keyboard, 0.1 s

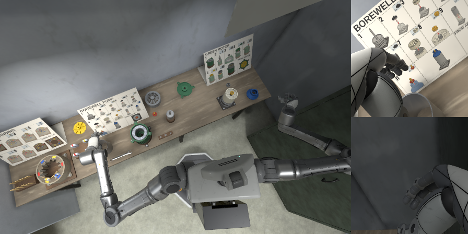R 701 1147 474, -15 69 71, 98 -1 21, 34, tips 14 26 134, 26 76 136, 7 76 136, -11 43 71. L -517 1268 182, 5 100 2, 32 0 -95, 104, tips 8 17 129, 25 -119 131, 6 -120 132, -11 -121 127. Base. Camera 1436, -1 96 28, 100 1 0

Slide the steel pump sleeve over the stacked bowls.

R> d8 r1 s2 i1 L> a8 f2 s5 j1
